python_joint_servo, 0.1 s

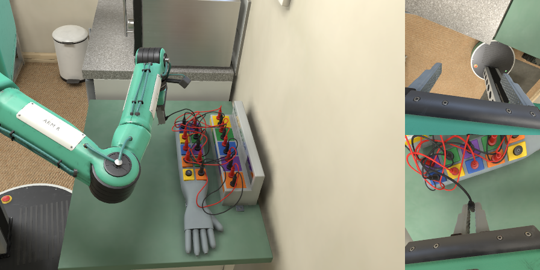R joints 66 40 -69 114 66 -101 85, 546 -170 176, 16 -4 -99, -30 -95 -1, 10. L joints 117 77 -79 137 -57 110 -114, 321 328 411, 0 0 -100, 0 -100 0, 110. Torso joints 674. Camera 332 -1048 931, 28 69 -67, 95 -29 10
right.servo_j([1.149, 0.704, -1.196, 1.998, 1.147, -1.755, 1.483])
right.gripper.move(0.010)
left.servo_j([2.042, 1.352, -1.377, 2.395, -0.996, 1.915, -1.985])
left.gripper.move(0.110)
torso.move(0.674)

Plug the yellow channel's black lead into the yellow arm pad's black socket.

right.servo_j([1.168, 0.822, -1.219, 2.077, 1.018, -1.686, 1.421])
right.gripper.move(0.000)
left.servo_j([2.042, 1.351, -1.377, 2.395, -0.996, 1.915, -1.984])
